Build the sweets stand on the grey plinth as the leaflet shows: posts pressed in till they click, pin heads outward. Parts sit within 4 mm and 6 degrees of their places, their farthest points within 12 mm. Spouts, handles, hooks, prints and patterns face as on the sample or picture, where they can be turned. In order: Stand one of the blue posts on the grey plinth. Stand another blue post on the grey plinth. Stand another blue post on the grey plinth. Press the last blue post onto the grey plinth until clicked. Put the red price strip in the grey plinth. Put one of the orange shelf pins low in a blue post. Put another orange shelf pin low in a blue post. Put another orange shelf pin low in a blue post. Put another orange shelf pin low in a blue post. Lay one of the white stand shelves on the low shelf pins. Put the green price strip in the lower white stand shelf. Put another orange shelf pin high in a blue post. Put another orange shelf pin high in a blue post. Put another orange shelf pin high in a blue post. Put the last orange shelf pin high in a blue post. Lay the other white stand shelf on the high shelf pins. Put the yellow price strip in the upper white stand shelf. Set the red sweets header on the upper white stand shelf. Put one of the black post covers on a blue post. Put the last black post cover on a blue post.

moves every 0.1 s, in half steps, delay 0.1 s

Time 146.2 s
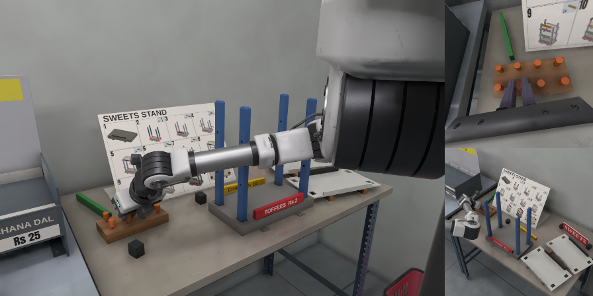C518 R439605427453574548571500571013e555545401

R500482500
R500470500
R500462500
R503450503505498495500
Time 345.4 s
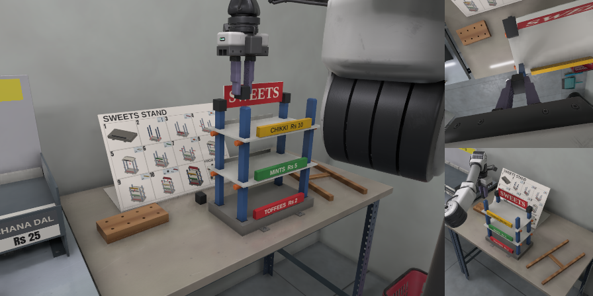C518 R512526429500600499582501557023e590485387

hold
R500502500
hold
hold
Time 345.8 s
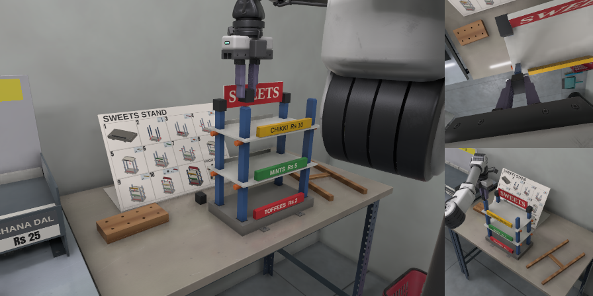C518 R514528429500600500582501557023e592484386

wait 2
R500502500
R500506500500498500500
R498510501
R499512502
R499512502498500499500
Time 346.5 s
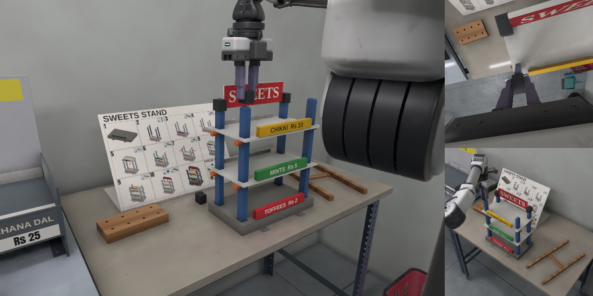C518 R514529429500600499582501557023e592484386

R500510500
R500510500
R500512500
R500512500
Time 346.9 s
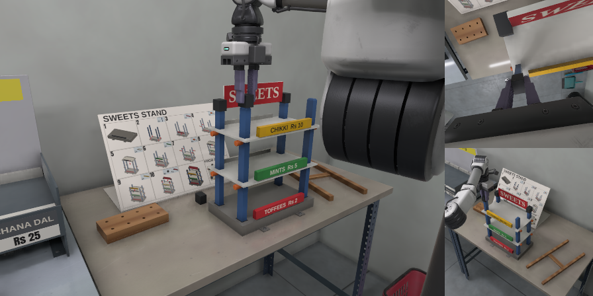C518 R514531429500600498582501557023e591485387

R500512500
R500512500
R500516500
R500518500
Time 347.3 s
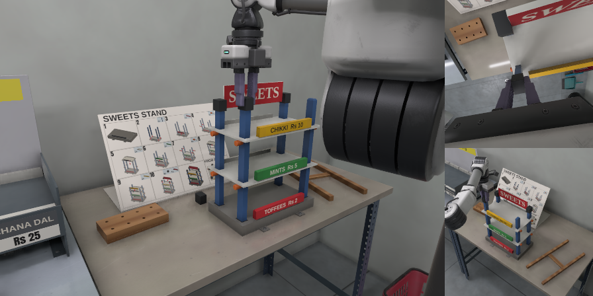C518 R514533430500600499582501557023e592486387

R500518500
R500518500
R500518500
R500518500
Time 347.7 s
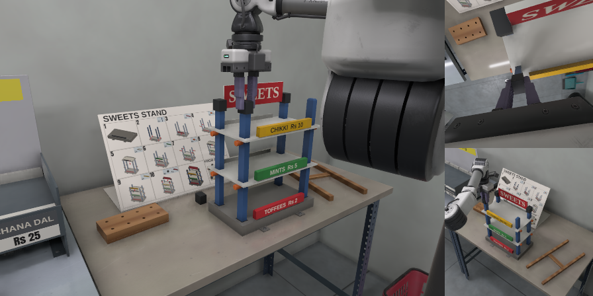C518 R514535430500600499582501557023e592487387

R500518500
R500518500
R502518499
hold
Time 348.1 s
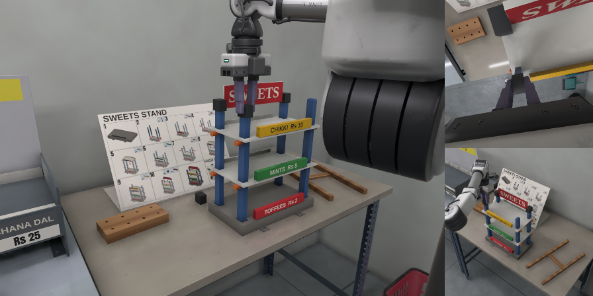C518 R514537430500600499582501557023e592488387

R500510500
R500506500
R500502500
R500500500
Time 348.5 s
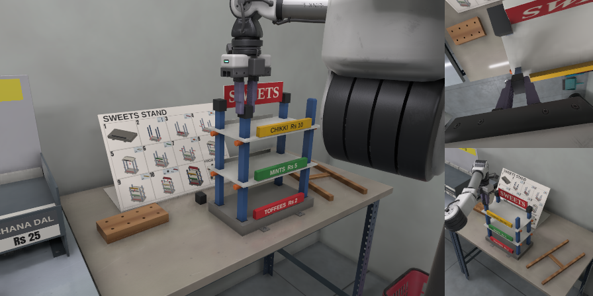C518 R514537430500600499582501557023e592488387

hold
R500500500500500500500
hold
hold
R500500500500500500519
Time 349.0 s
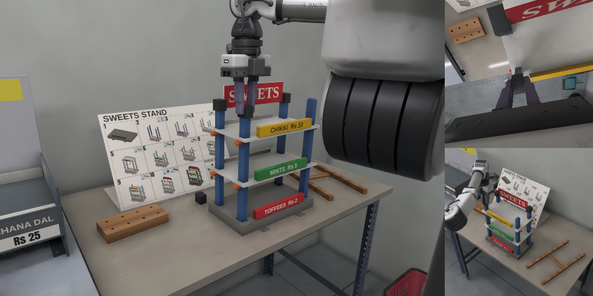C518 R514537430500600499582501557023e592488387

hold
hold
hold
hold
hold
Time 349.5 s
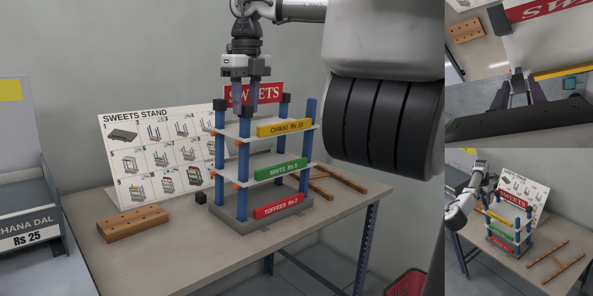C518 R514537430500600499582501557042e592488387

R500488500
R500468500
R485458506501504498504
R455460517501510496500
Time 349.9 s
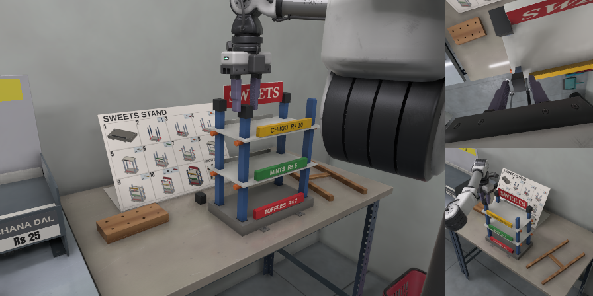C518 R514535430500600499582501557042e592487387

R432472525502520493500
R429482528504530491500
R435490527505536488500
R436492524506538486500
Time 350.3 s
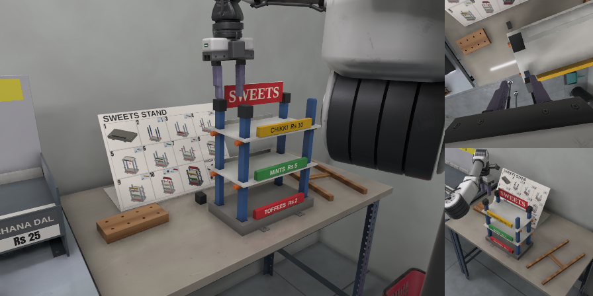C518 R503528434505600499589496546046e579480392

R436494524508538485500
R436496524510538485500
R438498522511536487500
R438498522513536486500
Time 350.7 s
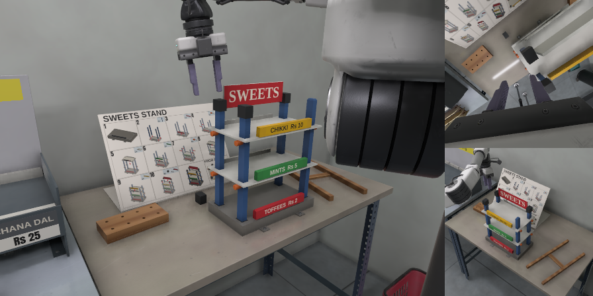C518 R490527439515599501597485521046e561475398

R439502519512534484500
R438504517514534484500
R440510515514534484500
R441514512517534485500
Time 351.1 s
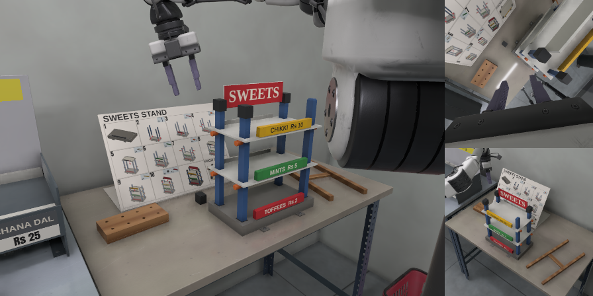C518 R478527443527596504596474495046e542474400

R446524507516532483500
R452534501518530483500
R463544496520530482500
R478552494522530483500
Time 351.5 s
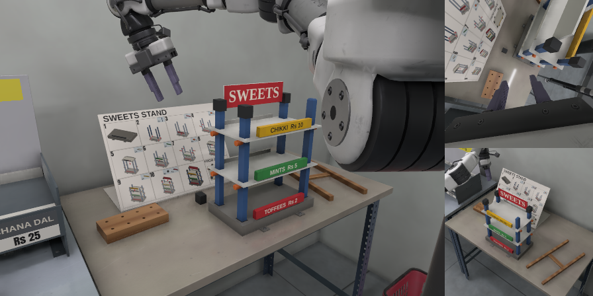C518 R467532445539592507588464470046e524478400

R492556494522530483500
R505560495522528481500
R512558499522528481500
R515558502524526483500
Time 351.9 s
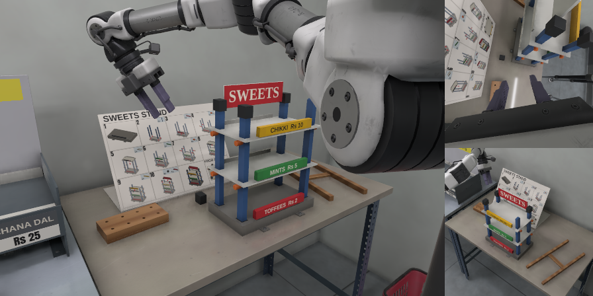C518 R464543444552584511575460447046e515483401

R522564511524524483500
R528576517520520484500
R534588526516514489500
R535596536509506495500
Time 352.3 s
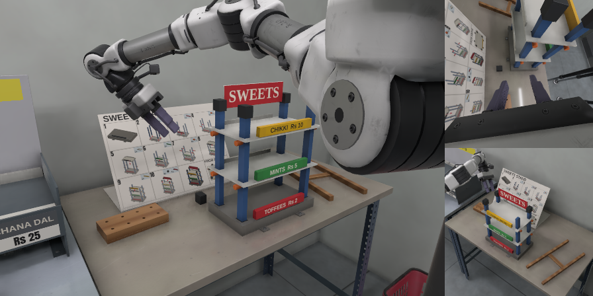C518 R468556445565575513559462429046e510490402

R537600544
R539600549500500500500
R539598551
R538596554
